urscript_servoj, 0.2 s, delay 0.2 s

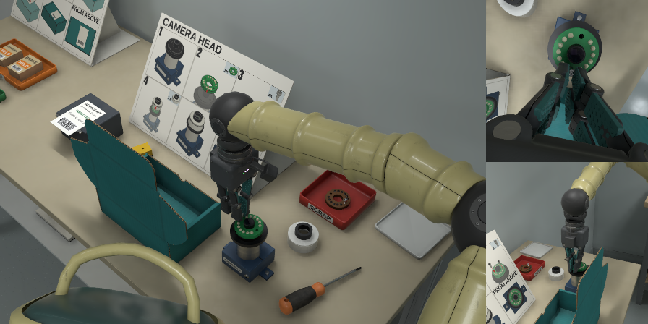R joints 125 3 72 95 -55 -74 0, 606 237 927, -1 -1 -100, -99 15 1, 8. Torso joints 434. Camera -58 -207 1832, 60 39 -70, 54 -84 1
servoj([2.1815, 0.0590, 1.2485, 1.6595, -0.9533, -1.2967, -0.0080])
rq_move(238)
set_torso([0.434])

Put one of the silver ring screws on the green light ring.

servoj([2.1782, 0.0575, 1.2416, 1.6641, -0.9577, -1.2870, -0.0060])
rq_move(254)
